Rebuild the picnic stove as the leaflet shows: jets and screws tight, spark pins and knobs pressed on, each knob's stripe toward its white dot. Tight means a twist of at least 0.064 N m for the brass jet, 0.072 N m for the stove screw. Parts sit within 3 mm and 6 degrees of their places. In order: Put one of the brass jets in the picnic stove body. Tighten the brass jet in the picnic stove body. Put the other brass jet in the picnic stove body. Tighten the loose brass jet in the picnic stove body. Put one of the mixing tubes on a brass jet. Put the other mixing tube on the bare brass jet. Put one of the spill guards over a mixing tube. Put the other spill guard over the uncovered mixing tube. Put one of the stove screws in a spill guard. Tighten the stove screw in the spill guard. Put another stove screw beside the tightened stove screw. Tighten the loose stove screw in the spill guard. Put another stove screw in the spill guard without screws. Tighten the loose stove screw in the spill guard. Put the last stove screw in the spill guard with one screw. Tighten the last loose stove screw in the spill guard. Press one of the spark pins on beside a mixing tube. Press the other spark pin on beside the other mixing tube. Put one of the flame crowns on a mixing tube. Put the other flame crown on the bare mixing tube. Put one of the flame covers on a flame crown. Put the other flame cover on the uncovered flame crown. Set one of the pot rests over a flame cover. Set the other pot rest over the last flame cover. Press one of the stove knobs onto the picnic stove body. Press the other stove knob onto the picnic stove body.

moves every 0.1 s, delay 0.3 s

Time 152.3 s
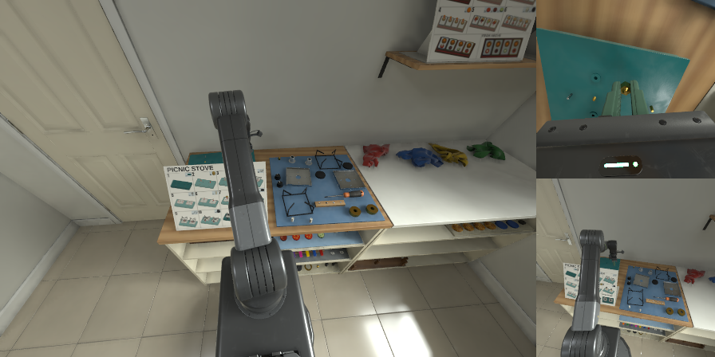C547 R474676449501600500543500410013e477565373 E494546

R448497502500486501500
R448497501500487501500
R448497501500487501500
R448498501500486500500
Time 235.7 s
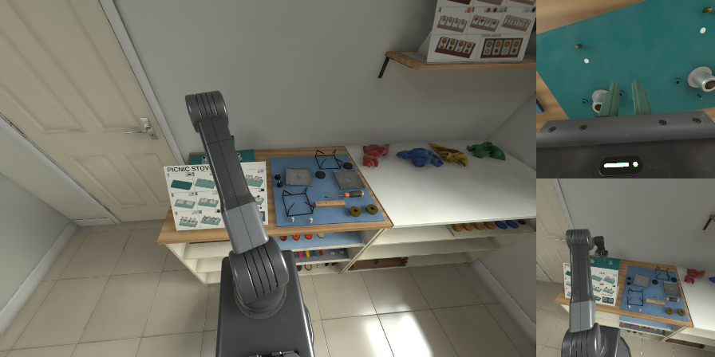C547 R450670446500600500400500499018e464564367 E494546

R555501491
R555501491
R555501491
R555501491500499500500
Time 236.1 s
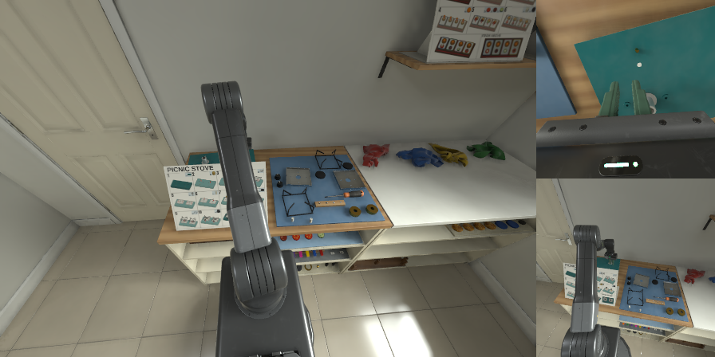C547 R473671442500600500400500498018e476558367 E494546

R555502491
R555502491
R555501491
R555501490
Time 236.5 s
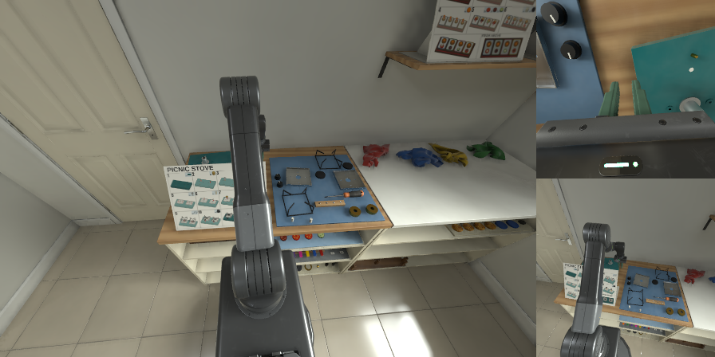C547 R497672439500600500400500497018e488555367 E494546

R554501491500499499500
R554502491
R554502491500499500500
R555501491
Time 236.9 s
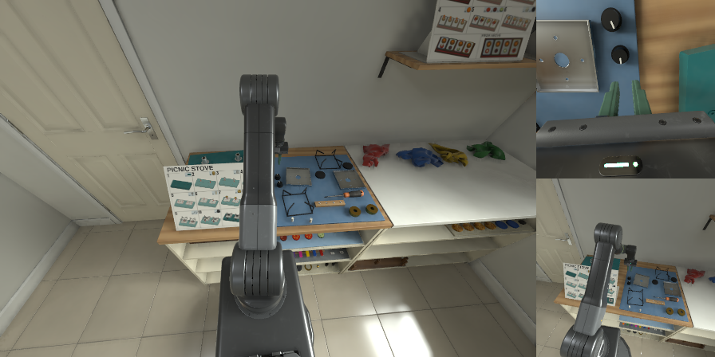C547 R520673435500600500400500497018e501553367 E494546

R555501491
R554502491
R554502491500499499500
R554501491
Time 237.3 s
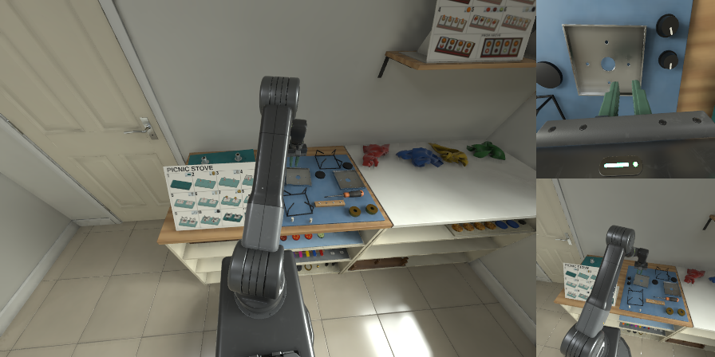C547 R544673432499600500400499495018e514555367 E494546

R554501491
R554501490
R554501491500499500500
R553502491
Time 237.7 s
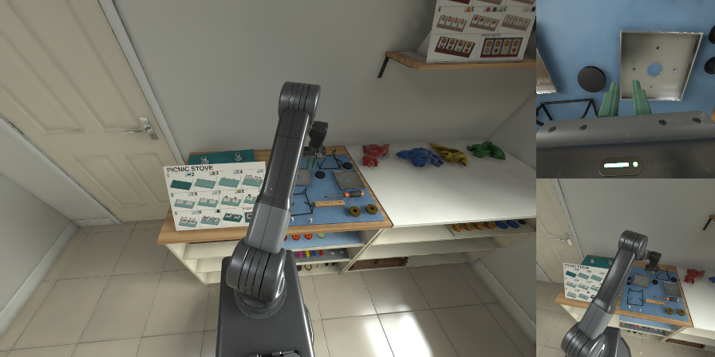C547 R567674429500600500400500494018e527558366 E494546

R551506491
R545513492
R534519494
R518520496
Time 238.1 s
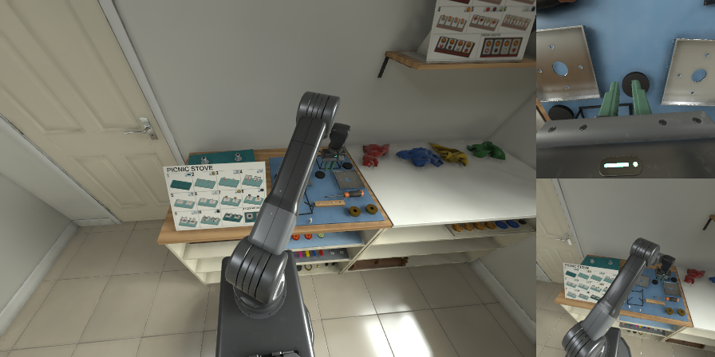C547 R590676425499600500400499493018e540564365 E494546

R505514498501499499500
R500506499
hold
hold
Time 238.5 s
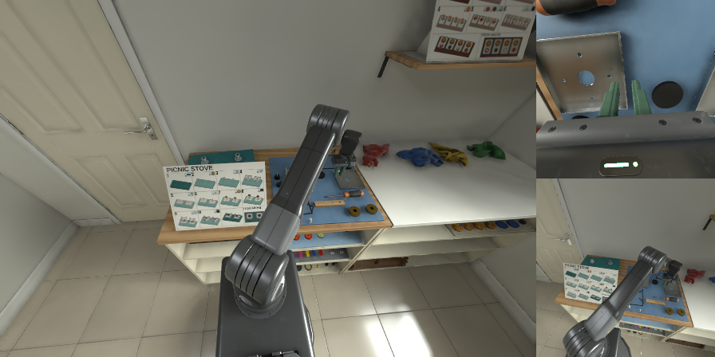C547 R602684424499600500400499493018e549574366 E494546

R499499499
hold
hold
R498499499
R497499499
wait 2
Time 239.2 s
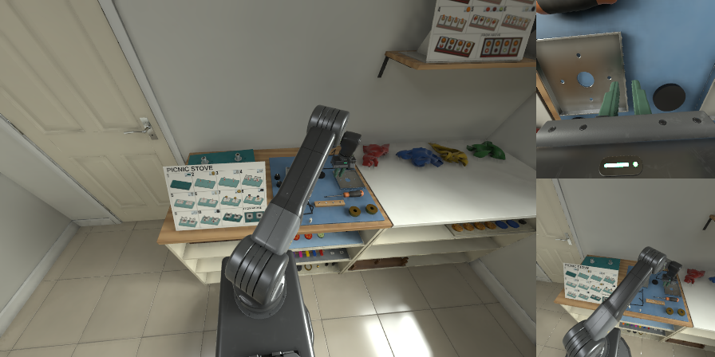C547 R602685424500600501400500493018e549574367 E494546

hold
R501504499
R502509498499501500500
R502512498
R501513498
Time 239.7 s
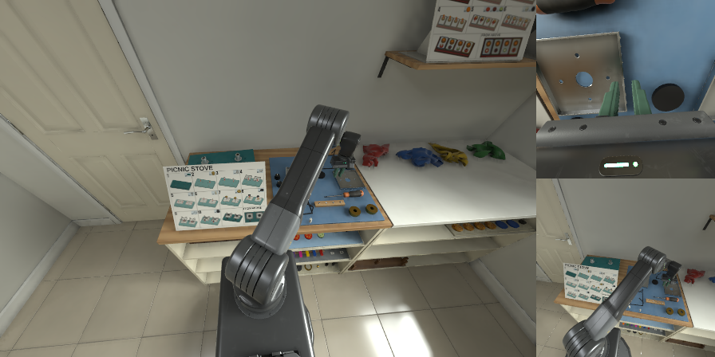C547 R602685424500600501400500493018e549574367 E494546

R500512498
R499509498
R499505499
hold
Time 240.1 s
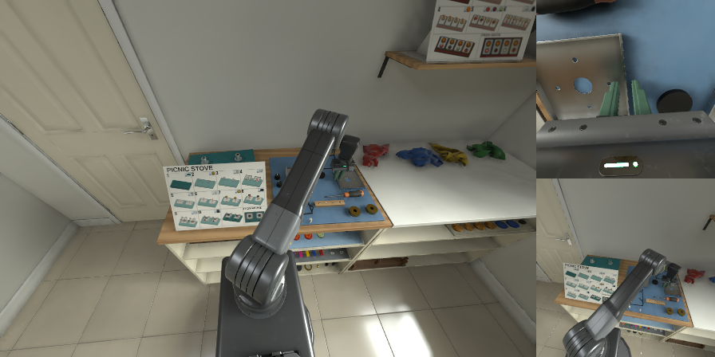C547 R603691423500600500400500493018e550578368 E494546

hold
R499499499500500500482
hold
hold
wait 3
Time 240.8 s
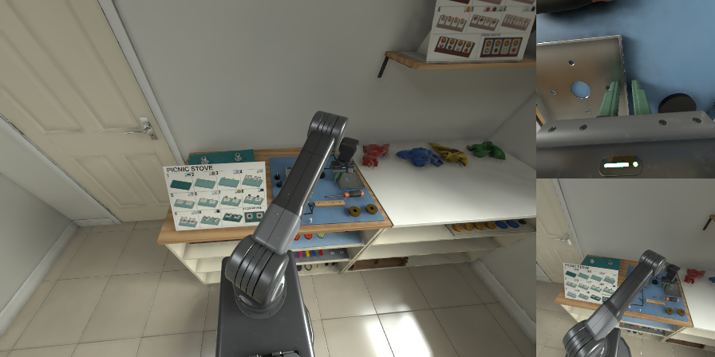C547 R603693423500600499400500493018e551580369 E494546

hold
hold
R499490499
R499481499
R500477499
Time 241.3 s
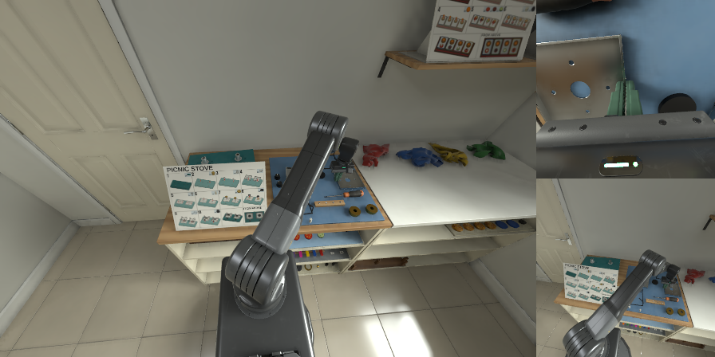C547 R603693423500600499400500493002e551580369 E494546

R500479499500500499500
R500486499
hold
hold
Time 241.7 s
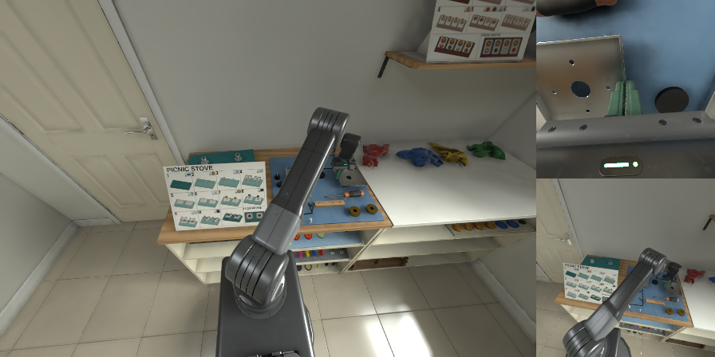C547 R603687423499600500400499493002e550576367 E494546

hold
B500501500
B500510498
B500525495
B500540492
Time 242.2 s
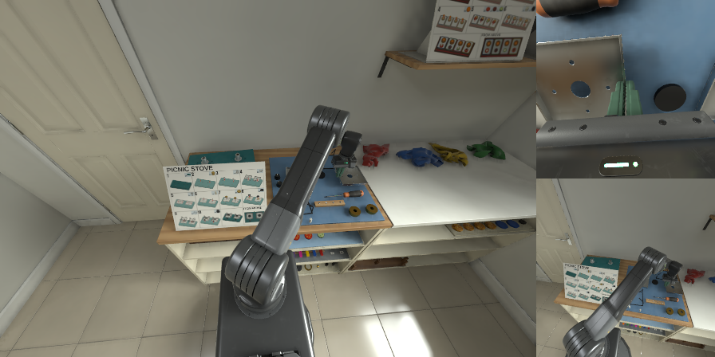C547 R603684423500600499400500493002e550574366 E494546

B500548491
B501547492
B501538493
B500522496
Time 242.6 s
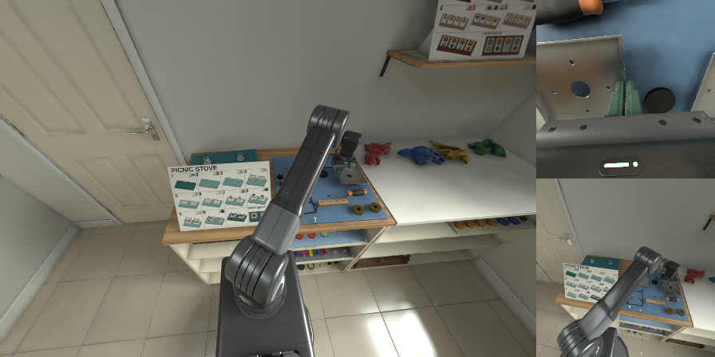C547 R602684423500600499400500493002e548574366 E494546

hold
hold
hold
hold
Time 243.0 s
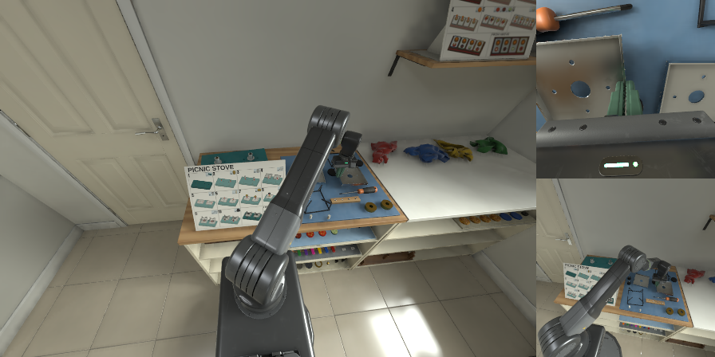C547 R604684423500600499400500493002e551575366 E494546

hold
hold
hold
R497489500
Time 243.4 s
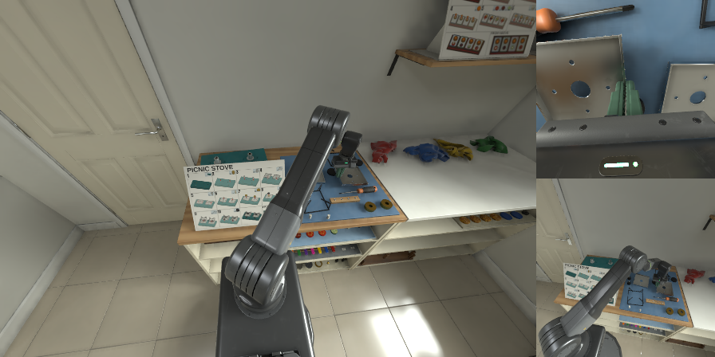C547 R603684423500600499400500493002e550575366 E494546

R491481501
R476477505500499499500
R460481508
R449487512500498500500
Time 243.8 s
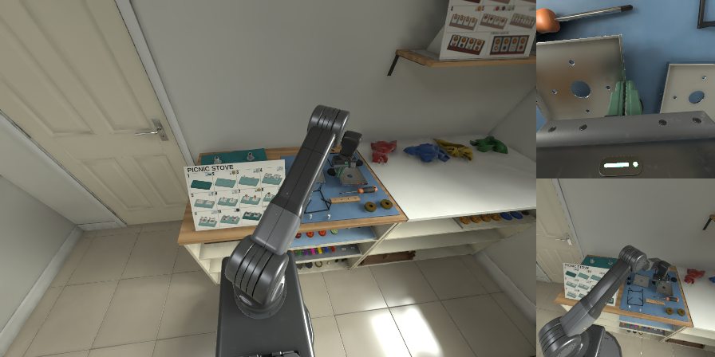C547 R602683423500600499400500493002e549574366 E494546

R446492512
R445495512500499500500
R445494513500499500500
R444494513500498500500
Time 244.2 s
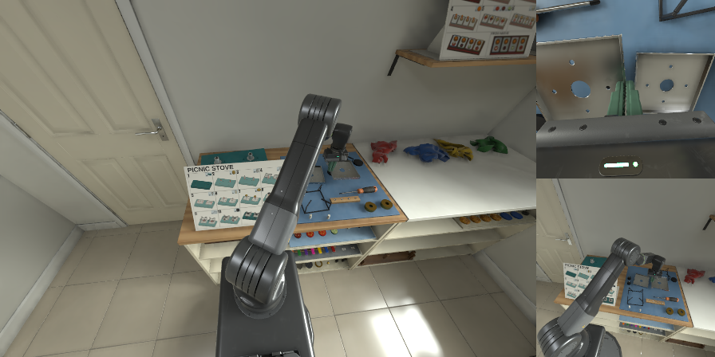C547 R588676427500600499400500492002e540565366 E494546

R445494513
R445495512501498500500
R445495512
R444494513500498500500
